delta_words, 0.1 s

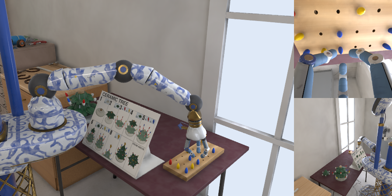R 240 697 1072, 15 99 1, 96 -15 25, 30, tips 0 -23 147, 20 11 147, -20 11 147. Base. Camera 1514, 0 37 93, 100 -1 0

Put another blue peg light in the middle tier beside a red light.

R right 2 down 7 near 5 tipaway 0 open 1t500500500i500500500m500500500 B500500500
